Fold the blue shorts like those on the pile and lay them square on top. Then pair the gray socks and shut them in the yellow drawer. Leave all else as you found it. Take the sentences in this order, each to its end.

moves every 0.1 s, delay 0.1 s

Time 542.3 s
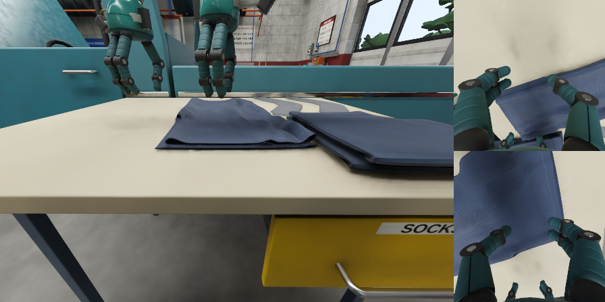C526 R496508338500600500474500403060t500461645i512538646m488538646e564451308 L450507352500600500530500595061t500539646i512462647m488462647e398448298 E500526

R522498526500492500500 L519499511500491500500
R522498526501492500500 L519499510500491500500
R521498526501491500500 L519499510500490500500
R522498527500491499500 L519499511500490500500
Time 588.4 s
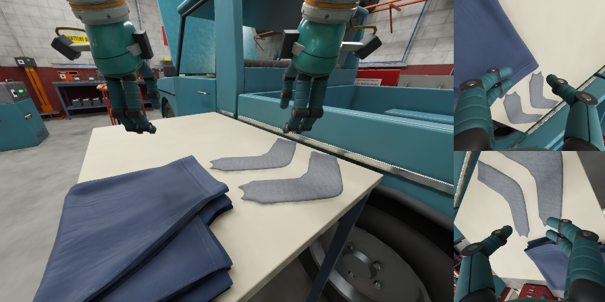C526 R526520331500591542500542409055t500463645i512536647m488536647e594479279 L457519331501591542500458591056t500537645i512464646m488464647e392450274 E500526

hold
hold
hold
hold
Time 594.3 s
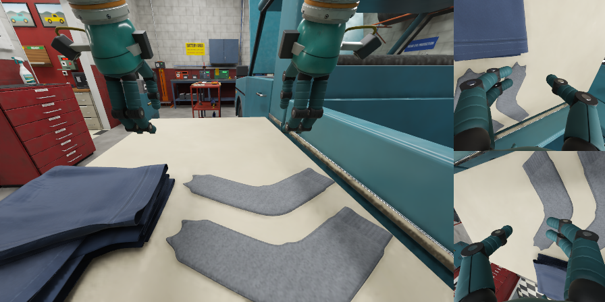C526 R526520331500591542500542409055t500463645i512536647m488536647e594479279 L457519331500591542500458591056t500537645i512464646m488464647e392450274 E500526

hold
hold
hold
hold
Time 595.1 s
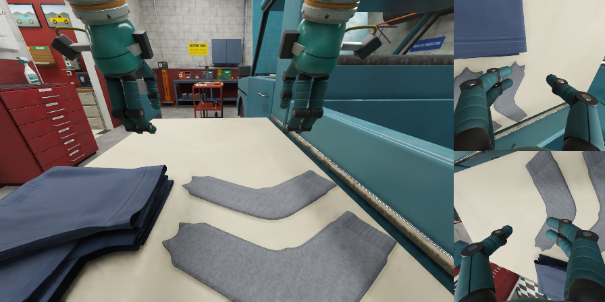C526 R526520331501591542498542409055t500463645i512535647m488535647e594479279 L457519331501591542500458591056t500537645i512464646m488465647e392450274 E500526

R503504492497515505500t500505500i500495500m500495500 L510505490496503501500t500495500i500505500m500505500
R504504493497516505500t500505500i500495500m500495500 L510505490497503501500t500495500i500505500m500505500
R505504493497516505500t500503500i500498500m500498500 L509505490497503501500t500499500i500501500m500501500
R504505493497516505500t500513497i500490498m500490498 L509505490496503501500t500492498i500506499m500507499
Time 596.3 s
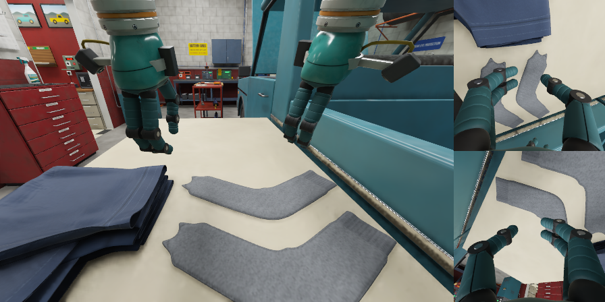C526 R531526321504596528432523430037t500472646i512526646m488527646e596486277 L469526318501596528513472595037t500527645i512473647m488473646e400452280 E500526

R505505492496516505500e506500496 L508506491496503501500
R504505493497516505500e507494496 L507506492496503501500
R504506493497516505500e507497496 L507506492497503501500
R504507493497515505500 L507506492497503501500
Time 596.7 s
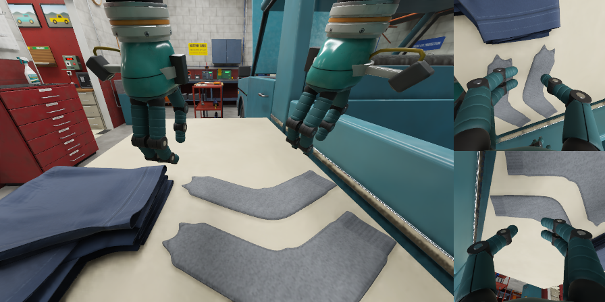C526 R533529318503597523416514448037t500472646i512526646m488527646e598487275 L472529315500597523518477596038t500528645i512473647m488473646e403453281 E500526

R505506493497515506500 L507506492496503501500
R505505493497516505500 L507505493496503501500
R505506493497516503500 L506506493497502501500
R504506493498516502500 L506507493498502500500
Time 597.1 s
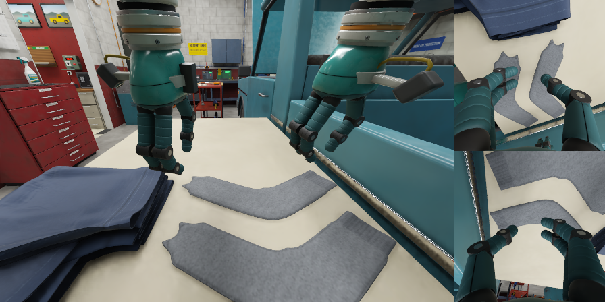C526 R535532314500598517404505472037t500472646i512526646m488527646e601490272 L475532311499599517523484596038t500528645i512473647m488473646e406455283 E500526

R504507493498516502500 L506507493498502500500
R505507493498515501500 L506506493498502500500
R505507493498515501500 L506506493498502500500
R505507493498516501500e504499497 L506507492498502500500
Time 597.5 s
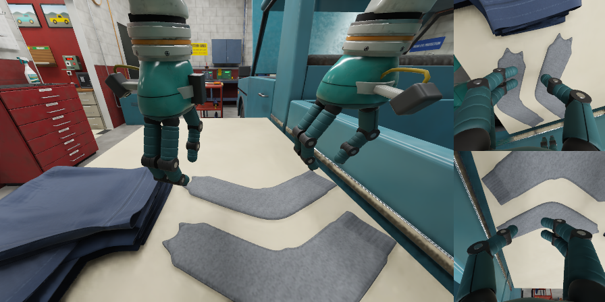C526 R537534311501599515400502493037t500472646i512526646m488527646e602491271 L478534308500599514525486596038t500528645i512473647m488473646e408456284 E500526

R505507493498516502500e506493497 L505507493498502500500
R504506493498516502500e506496497 L505507494498502500500
R504507493498516501500 L506507493498502500500e506502502
R505508493498516501500 L506507493498502500500e506501502
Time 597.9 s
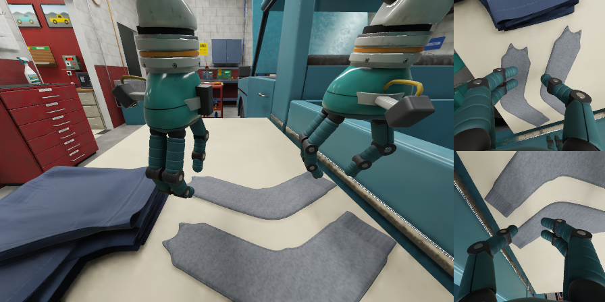C526 R539537308502599512401500517037t500472646i512526646m488527646e604490270 L480537305500599511528489595038t500528645i512473647m488473646e410458285 E500526

R505507493498515501500 L505506494498502500500
R505509493498515501500 L504508494498502500500
R505508494498516502500 L505507494498502500500
R505508493498516502500 L505507494498502500500
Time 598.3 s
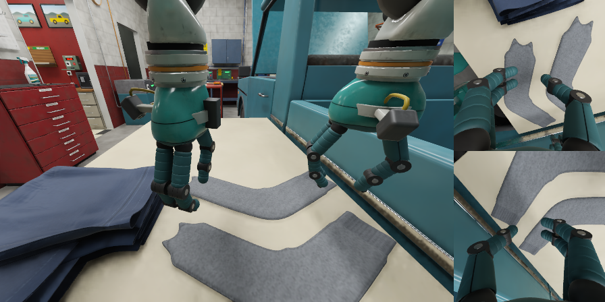C526 R542541304503600508410499543037t500472646i512526646m488527646e606494267 L483541301500600508531492595038t500528645i512473647m488473646e413460286 E500526

R505508493498516501500 L505508494498502500500
R505508493498516501500 L504508494498502500500
R505508493498516501500 L504508494498502500500
R505508493498515502500 L504507494498502500500
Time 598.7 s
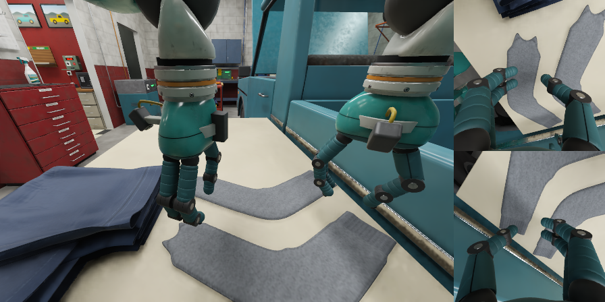C526 R544545301502600504423499564037t500472646i512526646m488527646e608496264 L485544299500600505534495594038t500528645i512473647m488473646e415463287 E500526

R505509493499515502500 L504507494498502500500
R505509493499516501500 L504507495498502500500
R506509494498516501500 L504508495497502500500
R505508494498515501500 L503508496498502500500
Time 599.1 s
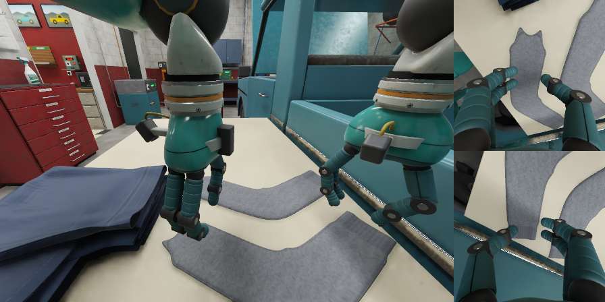C526 R546548298501600502438499579037t500472646i512526646m488527646e610499262 L486547297500600502537498593038t500528645i512473647m488473646e416465288 E500526

R503505496499509501500 L501505497499502500500
hold
hold
hold
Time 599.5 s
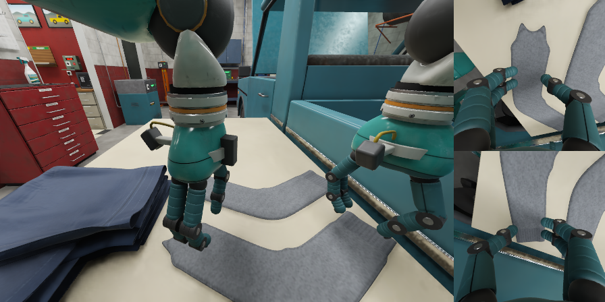C526 R547550297500600500450500587037t500472646i512526646m488527646e611500259 L487549295500600500539500592038t500528645i512473647m488473646e417466288 E500526

R500507500 L500506500
R500513499 L500513500
R499516499 L500516499
R500514499 L500514500
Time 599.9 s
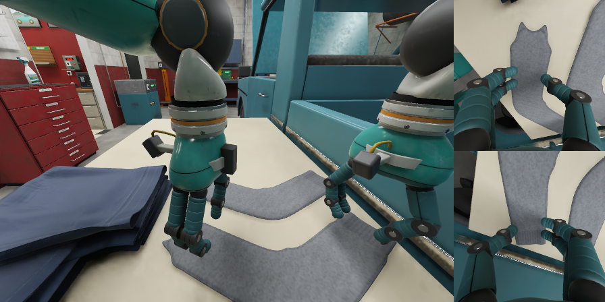C526 R547555296500600500450500586037t500472646i512526646m488527646e611502258 L487554295500600500539500592038t500528645i512473647m488473646e418469288 E500526

R500513499 L500513500
R500512500 L500511500
R500511500499500500500 L500511500500499500500
R500510499 L500510500
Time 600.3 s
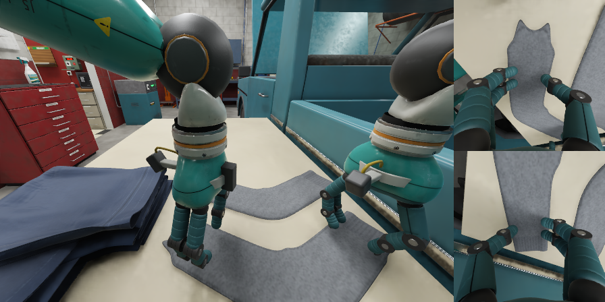C526 R547560296500600500450500586037t500472646i512526646m488527646e610505257 L487559295500600500539500592038t500528645i512473647m488473646e418473288 E500526

R500508499 L500508500
R500507500 L500507500
R500507501 L500507500
R500507500 L500507500
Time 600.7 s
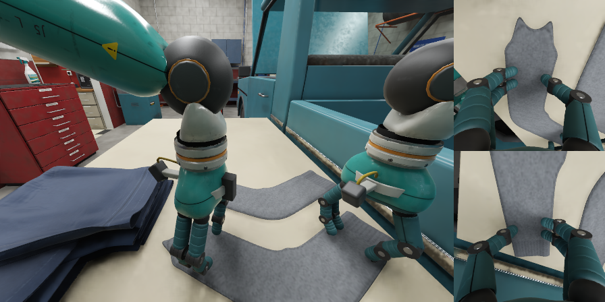C526 R547564296500600499450500586037t500472646i512526646m488527646e610506257 L487562295500600500538500592038t500528645i512473647m488473646e419475288 E500526

R500505500 L500505500
R500504500 L500504499
hold
hold
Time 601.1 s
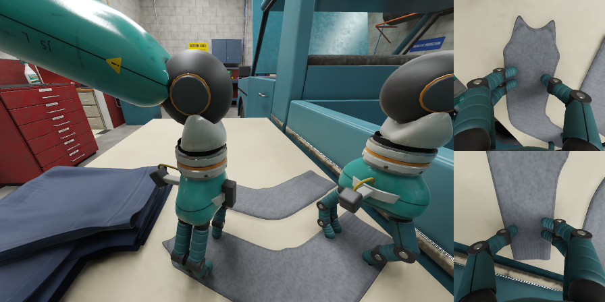C526 R547565296500600499450500586037t500472646i512526646m488527646e610507257 L487564295500600500538500592038t500528645i512473647m488473646e419476288 E500526

hold
R500502500 L500502500
R500503500 L500503500i500499500
Lt500501500
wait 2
Ri500501501 Lm500500501
hold
Rm500501501
Lt500501501
Rt500501500i500499500m500499501 Lt500500501i500500501m500501501
Rt500505500i500495500m500495500 Lt500496500i500504500m500505500
Lt500495500
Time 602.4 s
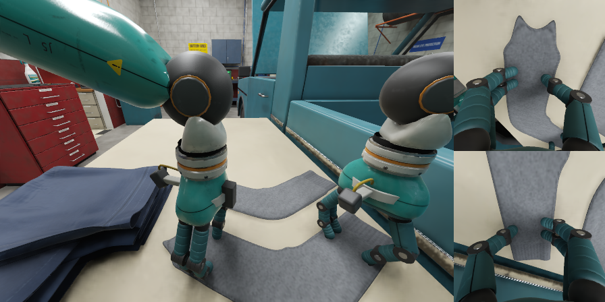C526 R547565296500600500450500586036t500472645i512526647m488526647e610507257 L487564295500600500538500592037t500528646i512474646m488474647e419476288 E500526

Rt500505500i500495500m500495500 Lt500495500i500505500m500506500
Rt500505500i500495500m500495500 Lt500495500i500504500m500505500
Rt500505500i500495500m500495500 Lt500495500i500504500m500505500
Rt500505500i500495500m500495500 Lt500495500i500504500m500505500
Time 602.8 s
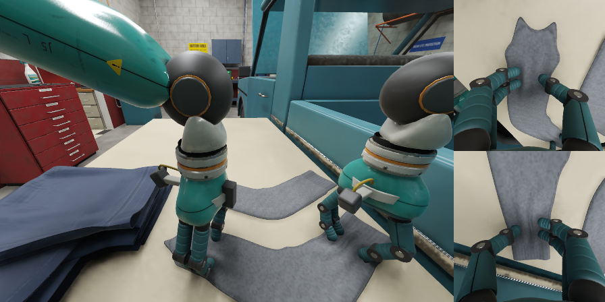C526 R547565296500600500450500586026t500478645i512521646m488521646e610507257 L487564295500600500538500592027t500523645i512478646m488479647e419476288 E500526

Rt500505500i500495500m500496500 Lt500495500i500504500m500505500
Rt500504500i500496500m500496500 Lt500496500i500504500m500505500
Rt500504500i500496500m500496500 Lt500496500i500504500m500504500
Rt500504500i500496500m500496500 Lt500496500i500504500m500504500
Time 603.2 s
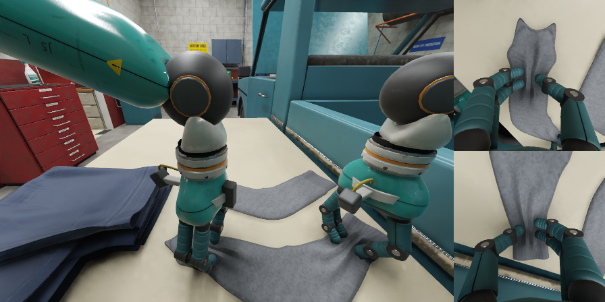C526 R547565296500600500450500586014t500484645i512515646m488515646e610507257 L487564295500600500538500592015t500516645i512483646m488486646e419476288 E500526

Rt500504500i500496500m500496500 Lt500496500m500504500
Rt500504500i500496500m500496500 Lt500496500i500504500m500504500
Rt500504500i500496500m500496500 Lt500496501m500504501
Rt500504500i500496500m500496500 Lt500496501i500503501m500504501
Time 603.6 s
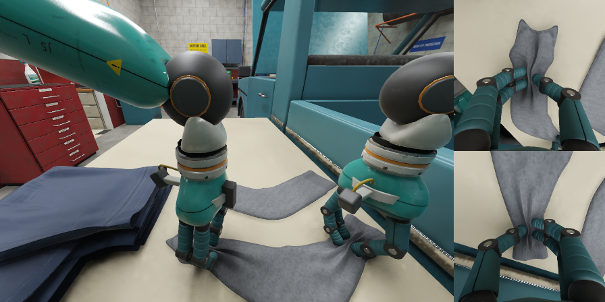C526 R547566296500600500450500586005t500488645i512511646m488511646e610507257 L487564295500600500538500592006t500512645i512487646m488490646e419476288 E500526

Rt500504500i500496500m500496500 Lt500496500i500503500m500505500
Rt500504500i500495500m500496500 L499503500t500495500i500504501m500506500
Rt500502500i500495500m500496500 Lt500494500i500505500m500506500
Rt500499500i500494500m500495500 Lt500499500i500505500m500506500
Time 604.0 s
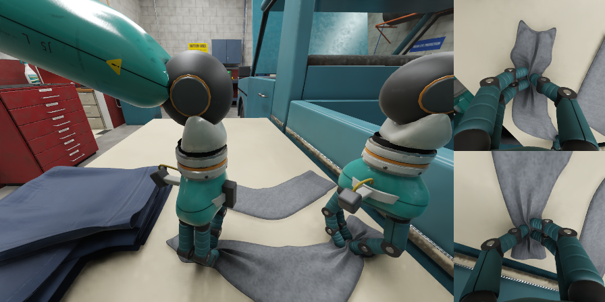C526 R547565296500600500450500586001t500490646i512508647m488508647e610507257 L487564295500600500538500592000t500509646i512490647m488494647e419476288 E500526

Ri500494500m500495500 Li500506499m500502499
Rt500500499i500499499m500494499 Li500507499
R501504499m500494499 L499504501500500501500i500507499
Rt500511495i500491496m500493496 Lt500496499i500503499m500503499
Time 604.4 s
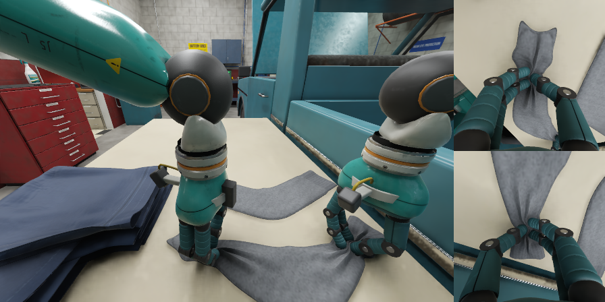C526 R547565296500600500450500586000t500488646i512506647m488505647e610507257 L487564295500600500539500592000t500510646i512494648m488494647e419476288 E500526

Rt500522489i500482492m500485492 Lt500484492i500511494m500513494
Rt500531481i500475486m500478486 Lt500474485i500520489m500521489
Rt500531481i500476486m500477487 Lt500468479i500525485m500526485
hold
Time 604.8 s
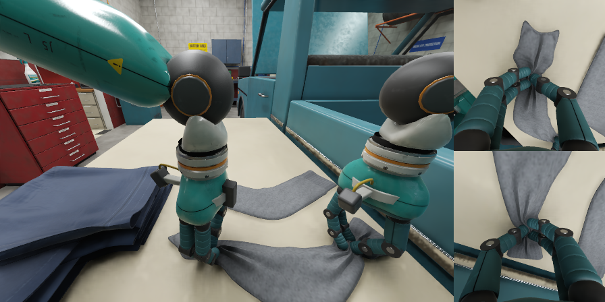C526 R547566296500600500450500586000t500490645i512504646m488504646e610507257 L487564295500600500539500592000t500508646i512494647m488496647e420476288 E500526

hold
Li500523487
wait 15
R500499500 L499499500
R501495500 L499495500
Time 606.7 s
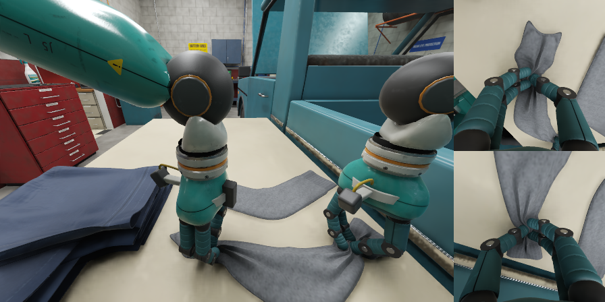C526 R547565296500600500450500586000t500490645i512504646m488504646e610507257 L487564295500600500539500592000t500508645i512495646m488496647e419476288 E500526

R501491501 L499492500
R500490501 L499490501
R500490501500500499500 L499490501499500500500
R500490502 L499491501
